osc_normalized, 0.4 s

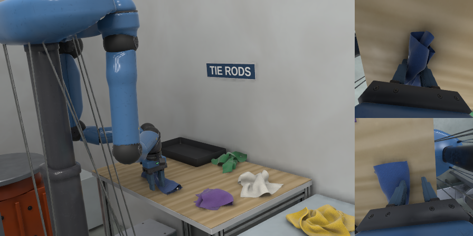R 266 -50 891, 1 0 -100, -100 2 -1, 40. L 336 84 874, 1 0 -100, 100 -2 1, 35. Base. Camera -632 -1452 1544, 58 78 -22, 79 -61 -9

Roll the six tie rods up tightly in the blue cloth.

[0.002, -0.002, 0.021, 0.001, -0.006, 0.001, 0.04, 0.000, 0.000, 0.000, 0.000, 0.000, 0.000, 0.38, 0.000, 0.000, 0.000]
